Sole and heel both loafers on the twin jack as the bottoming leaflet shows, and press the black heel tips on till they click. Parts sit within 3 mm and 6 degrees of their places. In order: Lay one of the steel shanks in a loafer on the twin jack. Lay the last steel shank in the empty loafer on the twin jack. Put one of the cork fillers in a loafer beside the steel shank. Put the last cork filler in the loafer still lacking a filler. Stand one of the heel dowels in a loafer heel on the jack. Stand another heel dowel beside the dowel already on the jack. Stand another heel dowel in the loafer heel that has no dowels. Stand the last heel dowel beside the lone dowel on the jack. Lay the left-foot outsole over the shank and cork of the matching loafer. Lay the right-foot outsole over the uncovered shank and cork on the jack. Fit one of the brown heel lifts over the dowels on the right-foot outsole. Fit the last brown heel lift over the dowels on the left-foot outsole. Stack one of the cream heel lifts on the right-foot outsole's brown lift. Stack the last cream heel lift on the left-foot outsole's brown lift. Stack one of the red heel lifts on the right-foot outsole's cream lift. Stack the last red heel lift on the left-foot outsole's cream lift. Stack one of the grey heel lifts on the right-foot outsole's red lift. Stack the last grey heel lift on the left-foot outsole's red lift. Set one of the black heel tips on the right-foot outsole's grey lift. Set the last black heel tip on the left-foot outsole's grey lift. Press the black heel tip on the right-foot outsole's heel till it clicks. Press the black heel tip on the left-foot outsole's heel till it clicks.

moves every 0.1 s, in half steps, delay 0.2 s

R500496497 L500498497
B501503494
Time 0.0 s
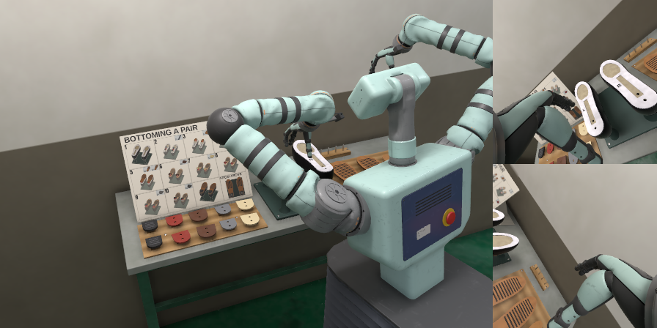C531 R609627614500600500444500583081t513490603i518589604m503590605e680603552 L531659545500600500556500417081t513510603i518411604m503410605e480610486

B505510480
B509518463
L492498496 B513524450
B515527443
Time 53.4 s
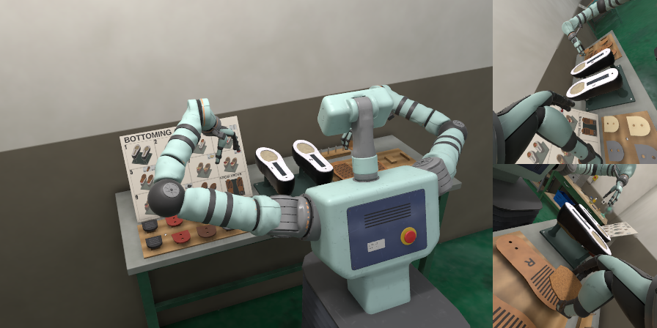C531 R587693614501600500406501465051t513512604i517577607m504572605e663668583 L475663546500600500443500418081t513510603i518411604m503410605e444645462

R410460465
R407466465
R407474465501502502500
R406482466
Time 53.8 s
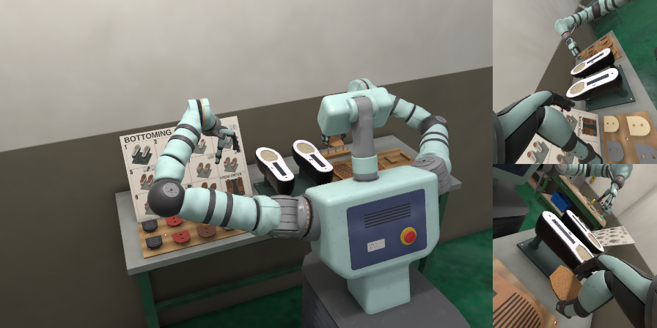C531 R566685607501600499406501465051t513512604i517577607m504572605e648666589 L475663546500600500443500418081t513510603i518411604m503410605e444645462

R404488464
R404494464
R404498464
R404498464
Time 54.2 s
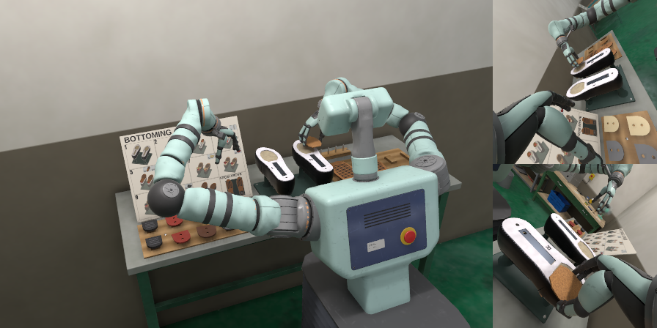C531 R545682600501600500406501465051t513512604i517577607m504572605e631665593 L475663546500600500443500418081t513510603i518411604m503410605e444645462

R404498464
R404498464500502503500
R411500466
R422498470
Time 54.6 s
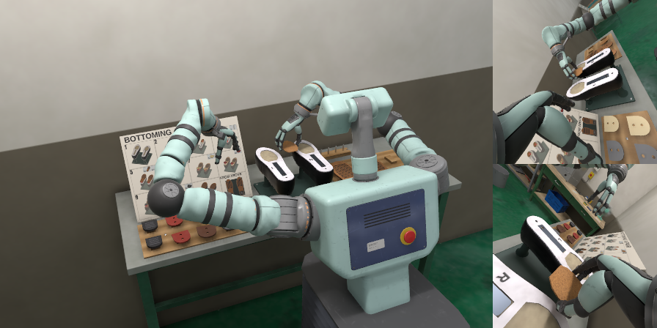C531 R523682592501600499406501466051t513512604i517577607m504572605e611664592 L475663546500600500443500418081t513510603i518411604m503410605e445645462

R442502480
R467510488
R488510494
hold
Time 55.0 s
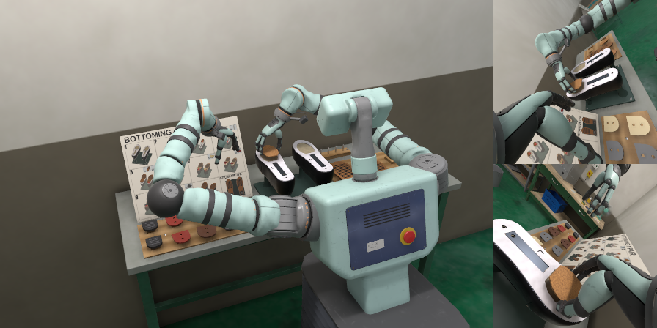C531 R509684587501600499406500466051t513512604i517577607m504572605e599663589 L475663546500600500443500418081t513510603i518411604m503410605e444645462

hold
hold
R502498499
hold
hold
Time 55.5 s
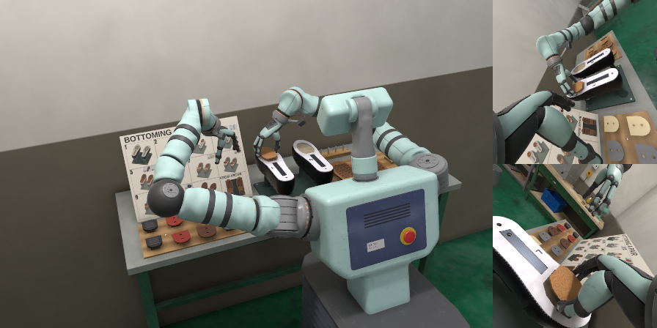C531 R509684587500600500406500466051t513512604i517577607m504572605e598663589 L475663546500600500443500418081t513510603i518411604m503410605e444645462

hold
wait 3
R507496499
hold
hold
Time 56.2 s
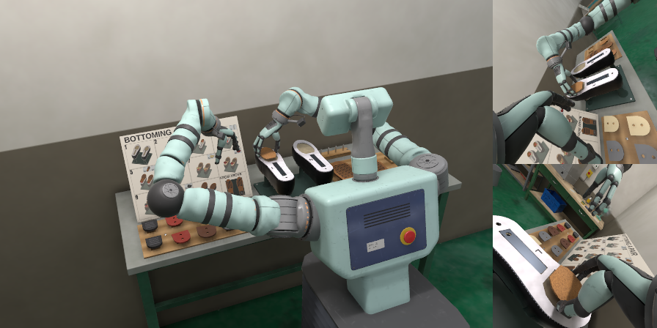C531 R509685587500600500406500466051t513512604i517577607m504572605e599663589 L475663546500600500443500418081t513510603i518411604m503410605e444645462

hold
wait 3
R505498496514498504500e504508502
R506498495525498508500
R508496494529498510500
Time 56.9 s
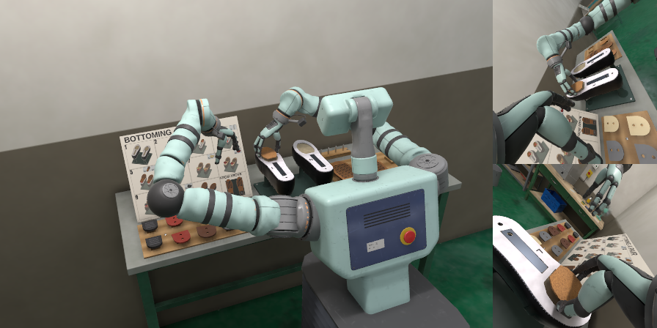C531 R509685587499600504406500466051t513512604i517577607m504572605e599664589 L475663546500600500443500418081t513510603i518411604m503410605e444645462

R508498494529498510500
R507500492522498508500
R506500495514498504500
R505500496
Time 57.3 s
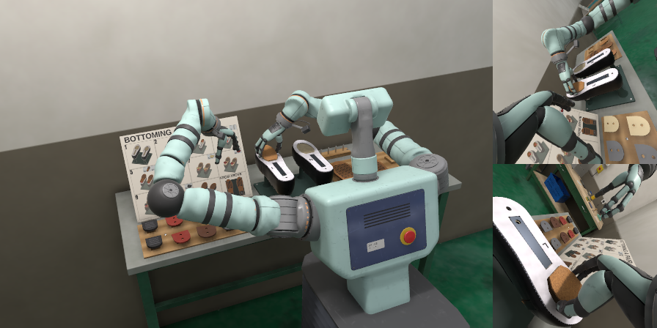C531 R510685587492597523407500464051t513512604i517577607m504572605e604664590 L475663546500600500443500418081t513510603i518411604m503410605e444645462

R503500495503500500500
hold
R503496497
hold
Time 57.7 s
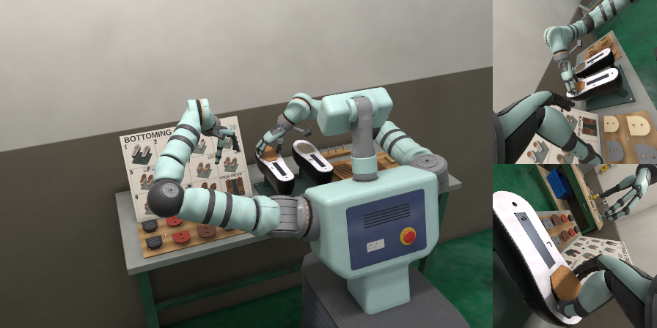C531 R510685586491596527407501464051t513512604i517577607m504572605e604664591 L475663546500600500443500418081t513510603i518411604m503410605e444645462

hold
Rt499506499m500493499
Rt500502500m500498500
Rt500499500i500501500m500501500
Rt500499500i500502500
Rt500498500i500503500m500502500
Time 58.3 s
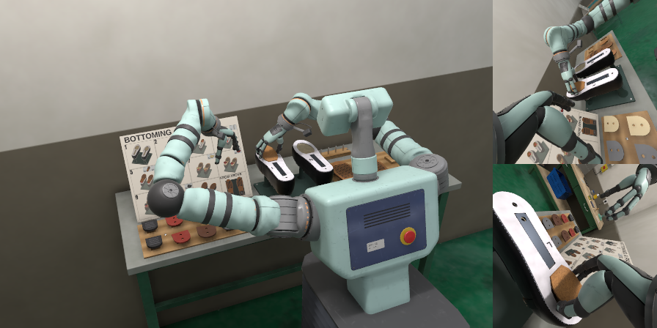C531 R510685586491596527407501464052t513511604i517577607m503573606e604664591 L475663546500600500443500418081t513510603i518411604m503410605e444645462

Rt500498500i500503500m500502500
Rt500496500m500504500
Rt500494500i500501500
Rt500493500i500501499
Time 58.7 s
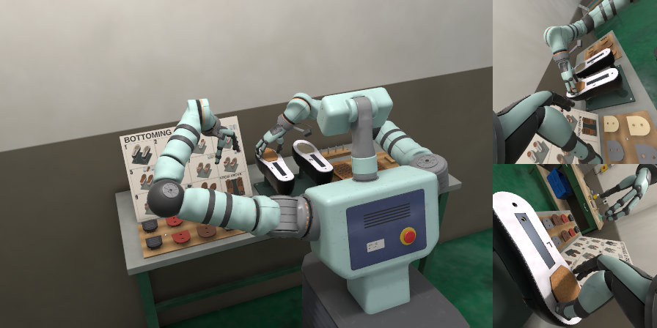C531 R510685586491596527407501464058t513508604i517582607m503576606e604664591 L475663546500600500443500418081t513510603i518411604m503410605e444645462

Rt500494500i500501499
Ri500500499
Ri500503498
Ri500500498
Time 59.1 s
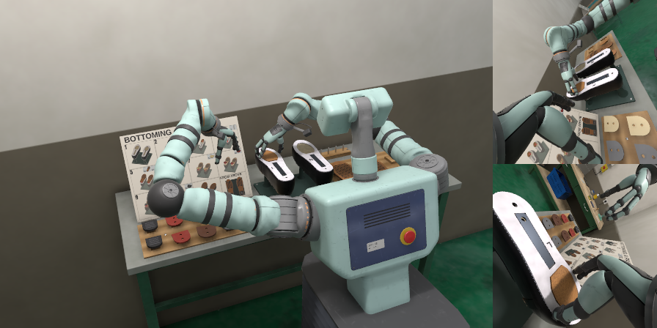C531 R510685586491596527407501464065t513501604i517579607m503578606e604664591 L475663546500600500443500418081t513510603i518411604m503410605e444645462

Ri500502498
hold
Ri500499499
hold
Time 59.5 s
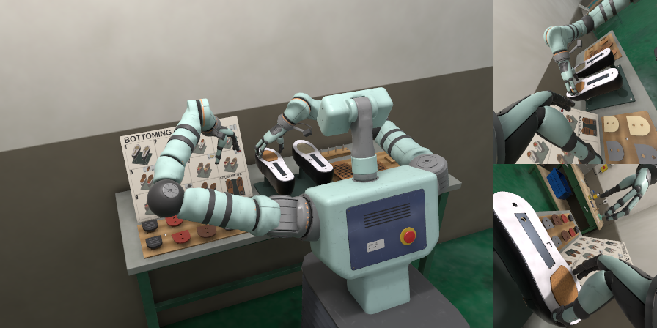C531 R510685586491596527407501464066t513501604i517580605m503578606e604664591 L475663546500600500443500418081t513510603i518411604m503410605e444645462

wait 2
R498498510487502497500t500503500i500497500m500498500
R492500522477502493500t500504500i500498500m500499499
R489500527474502490500t500509501i500495501m500498500
R487500526474502490500t499502500i500499500m500499500
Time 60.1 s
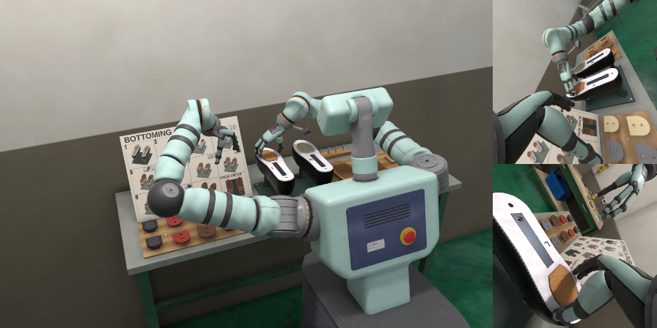C531 R509685588494598518406500465061t513503604i517576605m503577605e602665590 L475663546500600500443500418081t513510603i518411604m503410605e444645462

R488500520479502494500t499499500m500498500
R489500514483502495500
R491500505
R493500498
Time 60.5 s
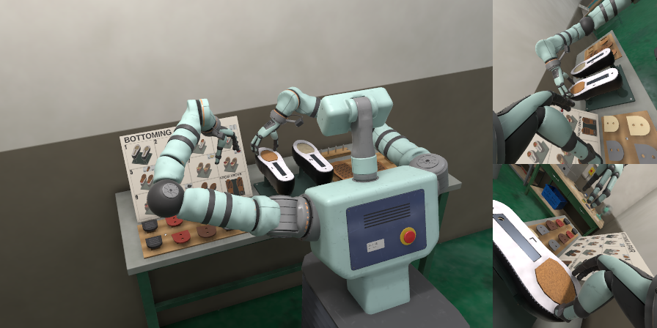C531 R506686592500600501406500466058t513504605i517575605m503575605e595663587 L475663546500600500443500418081t513510603i518411604m503410605e444645462

R493498495
R496498495t500502500
hold
Rt500503500
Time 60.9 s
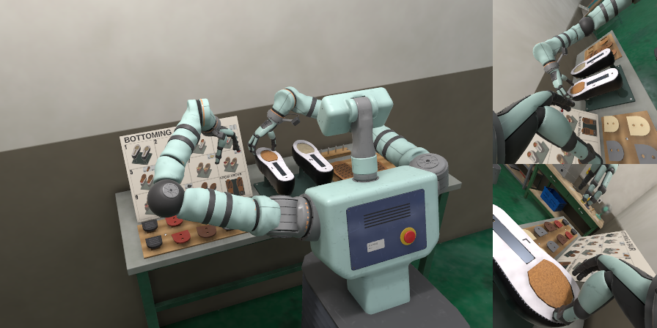C531 R504686592500600500406500466060t512502604i517575605m503575605e593663587 L475663546500600500443500418081t513510603i518411604m503410605e444645462

R508498501
R515498503t500503500
R518498503t500502500
R518498503
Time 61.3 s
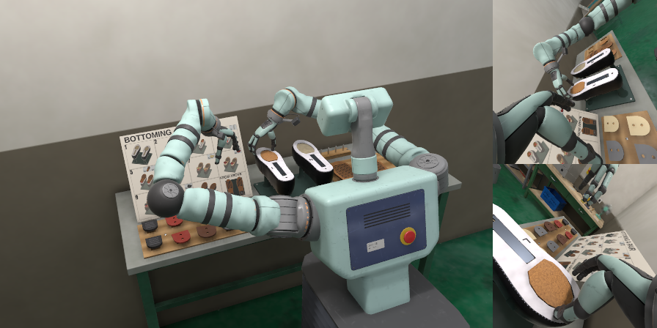C531 R505686593500600501406500466057t513505604i517575605m503575605e594663587 L475663546500600500443500418081t513510603i518411604m503410605e444645462

R517498505
R514498504t500498500
R513498503i500497500m500496500
R513498503i500496500m500494500
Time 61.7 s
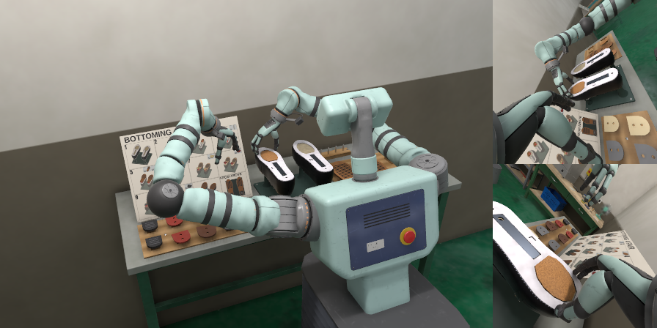C531 R508686593500600500406500466060t513506604i517578605m503579605e597664588 L475663546500600500443500418081t513510603i518411604m503410605e444645462

Ri501496500m500492500
R506498501i501496501m500489500
R502494499m500487500
R496490495i500496501m500486499
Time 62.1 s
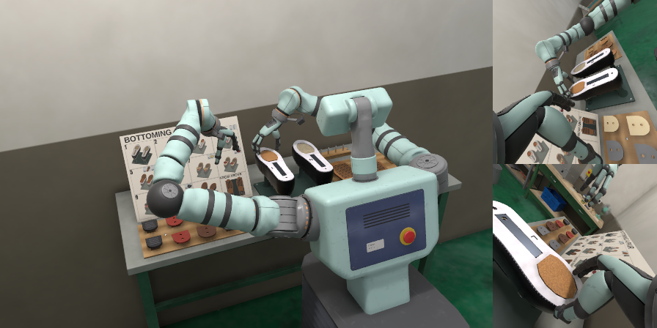C531 R508686594500600500406500466062t513504604i518575605m503582605e598664588 L475663546500600500443500418081t513510603i518411604m503410605e444645462

R493486495m500486499
R496486495i500501500m501492499
R496492495m500503500
Rm500506500
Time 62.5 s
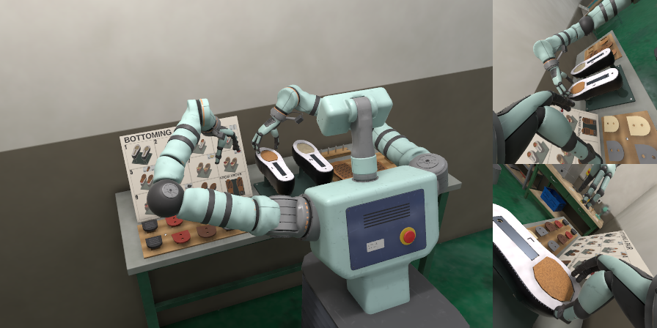C531 R507684593500600500406500466053t513504604i518572606m503568605e596662588 L475663546500600500443500418081t513510603i518411604m503410605e444645462

hold
hold
hold
hold
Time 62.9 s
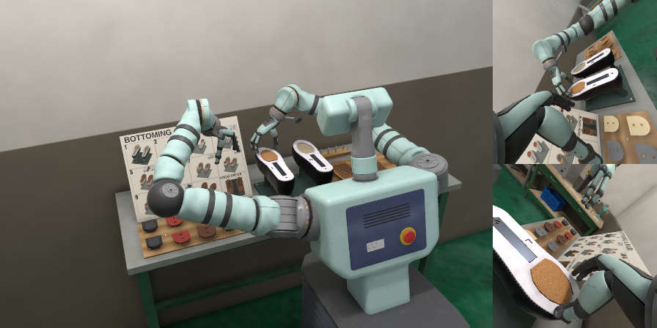C531 R507684593500600500406500466057t513504604i518574606m503574605e595662587 L475663546500600500443500418081t513510603i518411604m503410605e444645462

hold
R508492488t500498500i500502499m500502500
R511490476
R514494466i500502500m500502501
R517498461
R520502458
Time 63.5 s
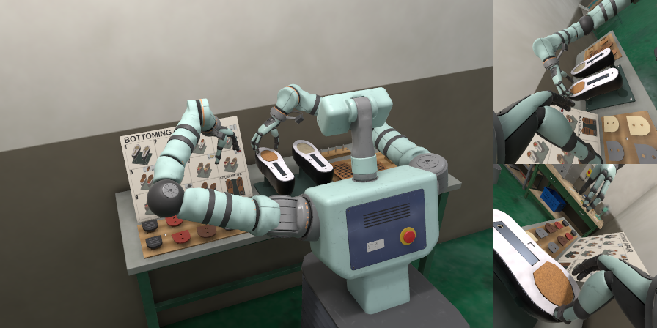C531 R508683590500600501406500466060t513503604i518575605m503575605e597663588 L475663546500600500443500418081t513510603i518411604m503410605e444645462

R519504459
R510506468
R503510482
R495506491
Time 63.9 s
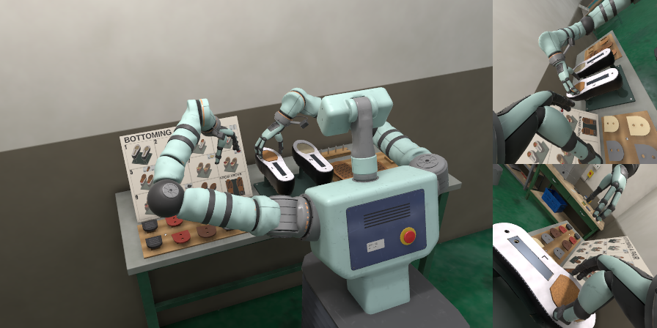C531 R511684581500600501406500466061t513503604i518576606m503576606e601665590 L475663546500600500443500418081t513510603i518411604m503410605e444645462

R492500493
R493498495
R496498495
hold
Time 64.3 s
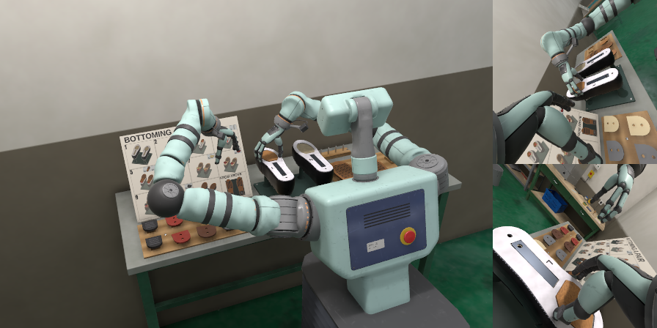C531 R509686580500600500406500466061t513502604i518576606m503576606e599665589 L475663546500600500443500418081t513510603i518411604m503410605e444645462

hold
R508498501
R514498504t500502501
R517498505
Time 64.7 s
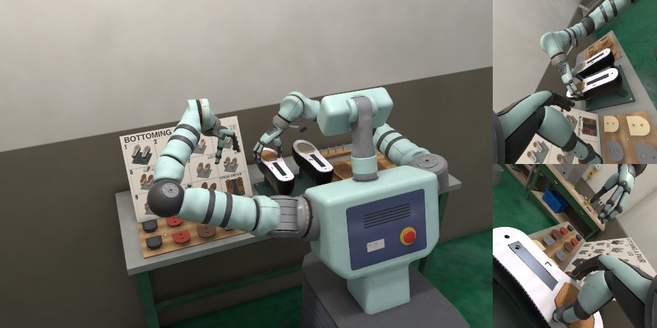C531 R509686579500600500406500466062t512501604i518576606m503576606e599665589 L475663546500600500443500418081t513510603i518411604m503410605e444645462

R518498503
R515498503
R513498503t500498500
R511498501t500503500i499497500m500496500
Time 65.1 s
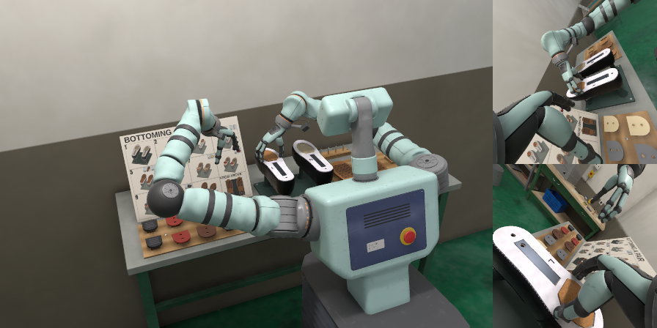C531 R512686580500600501406500466061t512504605i518576606m503578606e602666590 L475663546500600500443500418081t513510603i518411604m503410605e444645462

R511498501t501507500i499494500m500493499
Rt501510499i500493500m500491499
R506496501t500507500
R499490498t500505500i500496500m500493500
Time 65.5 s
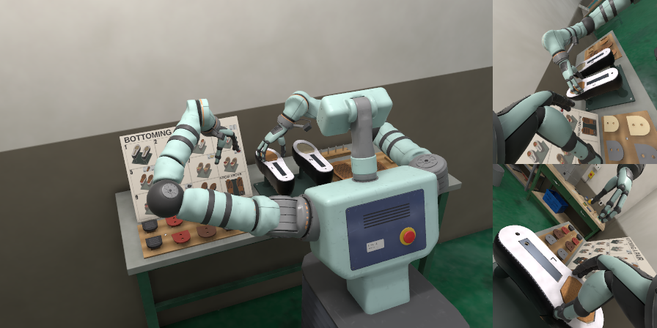C531 R513686581500600500406500466059t513507605i517575605m503582605e603666590 L475663546500600500443500418081t513510603i518411604m503410605e444645462

R489484493t500503499i500495499m500493500
R489488493t500490500i500506500m500503501
hold
Ri500508500
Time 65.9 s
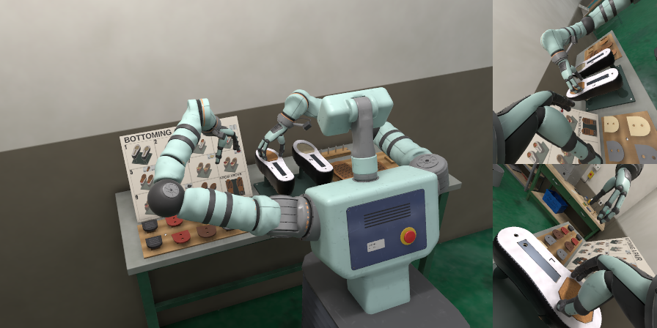C531 R512684580500600500406500466043t513514605i518568605m503570605e601664590 L475663546500600500443500418081t513510603i518411604m503410605e445645462

hold
R504496499i500501500
hold
hold
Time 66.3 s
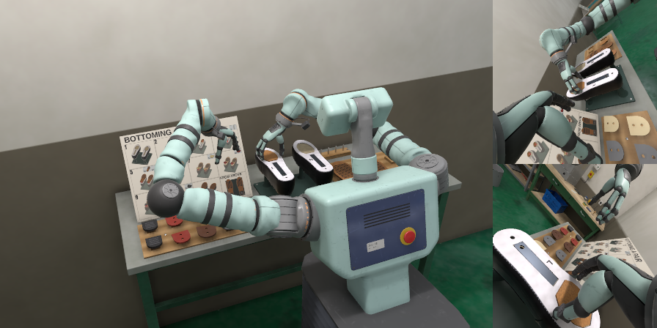C531 R511684580500600500406500466061t513503605i518576605m503576606e601664590 L475663546500600500443500418081t513510603i518411604m503410605e444645462

hold
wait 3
R499492508t500499500
R495490519t500503500i500497500m500498499
R491494530t500500499i500499500m500499500
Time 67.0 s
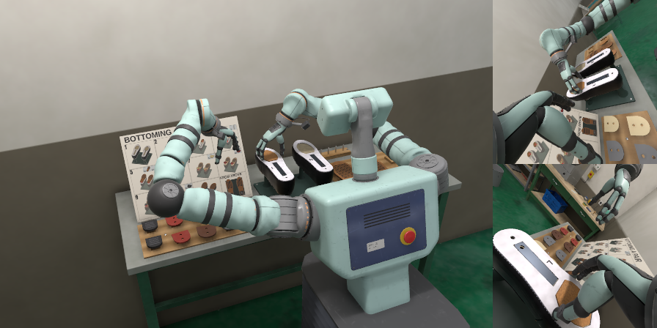C531 R511684581500600500406500466061t513502605i518576605m503576606e601664590 L475663546500600500443500418081t513510603i518411604m503410605e444645462

R489500537t500501500i500499500
R489502540t500505500i500496500m500497500
R489502537t500501500i500500499m500499500
R490506526i500501500
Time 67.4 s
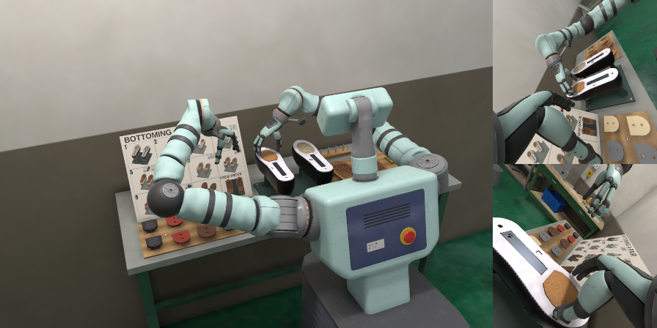C531 R508684589500600500406500466058t513504605i518574605m503575606e598663588 L475663546500600500443500418081t513510603i518411604m503410605e444645462

R492510512m500501500
R493506501m500501500
R493502498
R493498495
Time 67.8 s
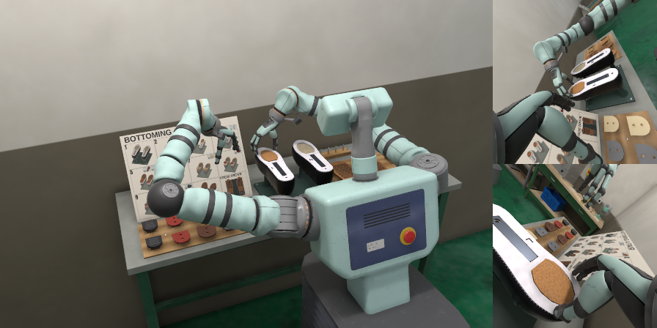C531 R506686593500600500406500466058t513504605i518575605m503574605e595663587 L475663546500600500443500418081t513510603i518411604m503410605e444645462

R495498494
Rt499501500
hold
R508496501
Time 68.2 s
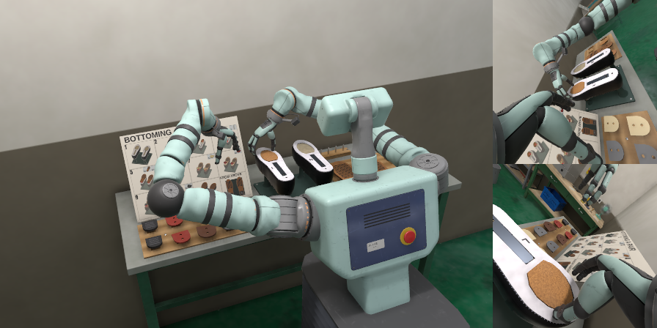C531 R504686592500600500406500466059t513503604i518575605m503574605e593663587 L475663546500600500443500418081t513510603i518411604m503410605e444645462

R515496503
R518498503
R518498503
R515496503
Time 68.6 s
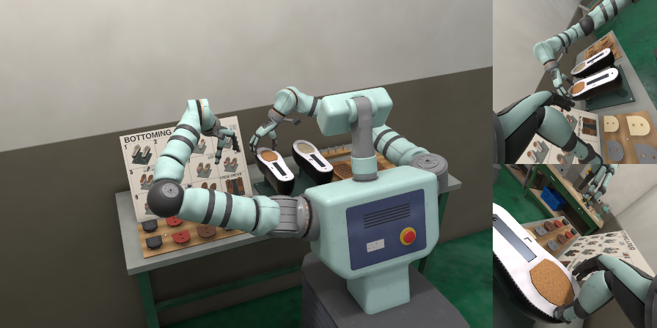C531 R506686593500600501406500466058t512504604i518575605m503574605e595663587 L475663546500600500443500418081t513510603i518411604m503410605e444645462

R514496501i500499500
R513498503
R513498503m500494499
Ri500498500m500492499
